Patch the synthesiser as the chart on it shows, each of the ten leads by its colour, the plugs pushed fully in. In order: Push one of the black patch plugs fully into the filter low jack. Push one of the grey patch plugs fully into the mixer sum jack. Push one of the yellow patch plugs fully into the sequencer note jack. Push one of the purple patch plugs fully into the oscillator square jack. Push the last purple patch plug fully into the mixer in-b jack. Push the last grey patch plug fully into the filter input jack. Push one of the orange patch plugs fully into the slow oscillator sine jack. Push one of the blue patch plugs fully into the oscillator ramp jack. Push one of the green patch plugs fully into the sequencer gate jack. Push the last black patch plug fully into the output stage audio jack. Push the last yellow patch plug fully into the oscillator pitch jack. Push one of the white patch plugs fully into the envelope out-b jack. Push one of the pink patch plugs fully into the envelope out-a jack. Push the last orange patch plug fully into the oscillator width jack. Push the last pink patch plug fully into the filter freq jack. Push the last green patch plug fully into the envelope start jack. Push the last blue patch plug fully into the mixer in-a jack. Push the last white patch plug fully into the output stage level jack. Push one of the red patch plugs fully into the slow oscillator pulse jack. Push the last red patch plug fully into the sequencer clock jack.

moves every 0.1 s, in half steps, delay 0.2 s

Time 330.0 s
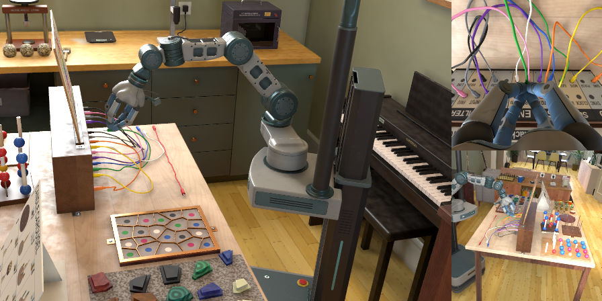C527 R416692661454588486463467414001t500489659i512500660m500509658r490500658e515629690

R480504496t500524484i465500475m500469477r532500477
R491498499t500519489i473500483m500477485r524500485
R497498499t500515492i478500487m500482489r518500489
hold
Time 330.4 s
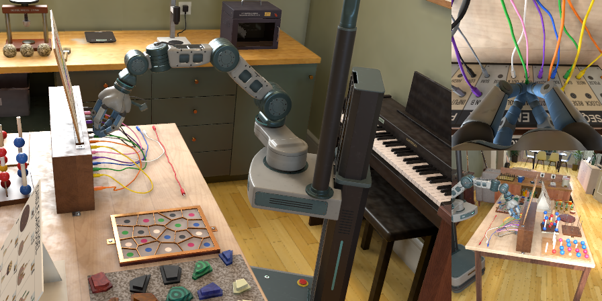C527 R408696658455588485463466413000t500489659i511500660m500508658r491500658e506634688

Rr519500489
R500500500
R497500499
R493500498501502497500
R491500499
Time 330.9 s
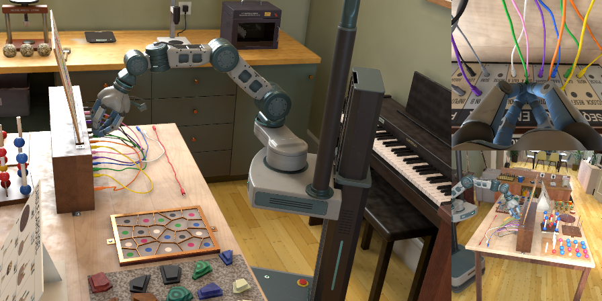C527 R407695657454588485463466413001t500489659i512500660m500509658r490500658e506634688

R490500497
R492500496
R491500499
hold
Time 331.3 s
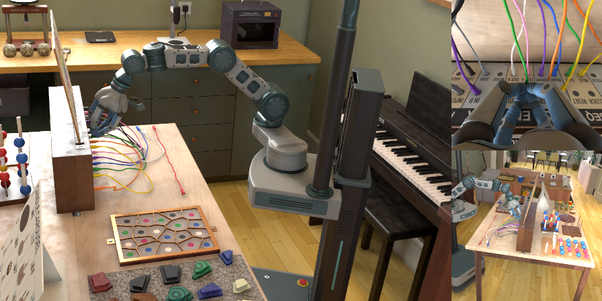C527 R405695657455588485462467414001t500489659i512500660m500509658r490500658e504635687

hold
R499500498
hold
hold
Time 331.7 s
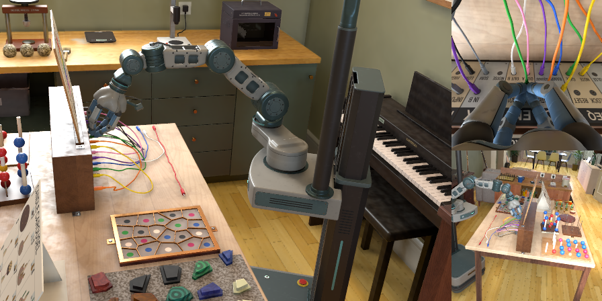C527 R404695657455588485462467414001t500489659i512500660m500509658r490500658e503635687

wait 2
Rt500518490i474500484m500478486r523500486
R498498501m500477486
Rm500477485r523500485
R497500499i473500483
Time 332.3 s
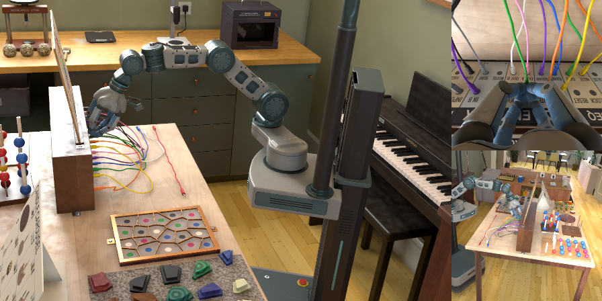C527 R404695657455588485462467414001t500489659i512500660m500508658r490500658e503635687

R496500499
R496500499499500503500
R496500499498500507500
R497500499494500519500
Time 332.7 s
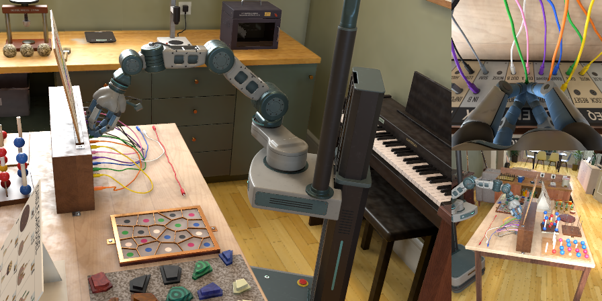C527 R404695656455588485462467414001t500489659i512500660m500508658r490500658e502635686

R497500499490500531500
R497500499488500538500t500521487i469500479m500473481r528500481
R494502500488500538500t500524485i465500476m500469478r531500478
R491502499492500526500t500527482i461500471m500465473r535500473
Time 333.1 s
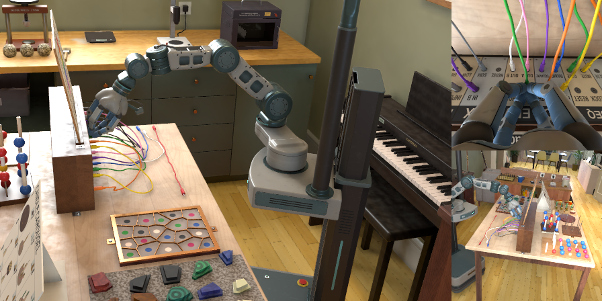C527 R403695656445581482467459415001t500489659i512500660m500508658r490500658e508634688

R487500498496500512500t500530480i458500467m500462469r538500469
R482498496500500500500t500532477i455500462m500459465r541500465
R479498495502500493500t500533476i453500460m500458463r543500463
hold
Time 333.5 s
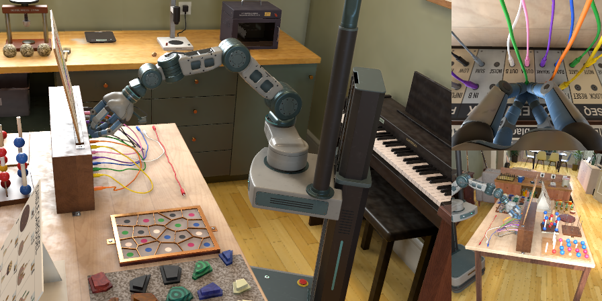C527 R403695656432570478475449418000t500489659i512500660m500508658r491500658e515634690

hold
hold
R491500499t500530479i457500465m500462468r539500468
R497500503t500515489i476500482m500480484r521500484
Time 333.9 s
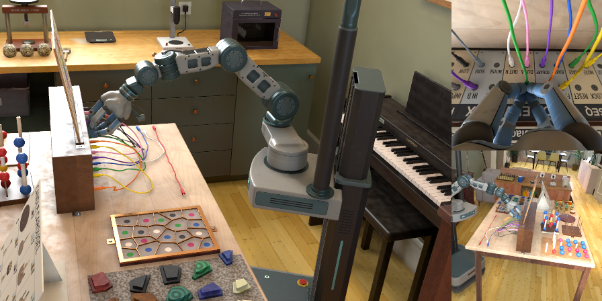C527 R403695656435573479473452417000t500489659i512500660m500507658r491500658e513634690

R499500503t500497497i500500495m500504497r497500497
R501500502t500491499i509500498m500513500r489500500
R506500504t500490500i510500499
R513498506t500491500i510500500r492500501
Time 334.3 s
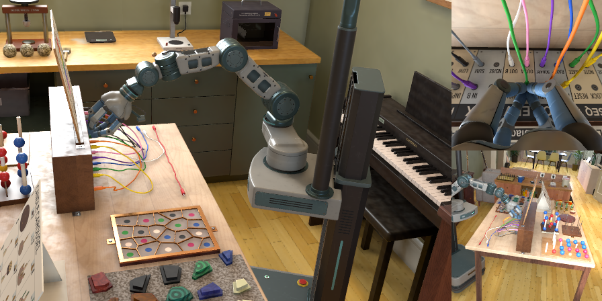C527 R403695656434572478474451417005t500486657i513500657m500510656r488500657e514634690

R523492507t500497500i506500500r494500501
R536486511t500501500i501500500r498500500
R555474525501506497500i498500501e558478509
R567468540501514497500
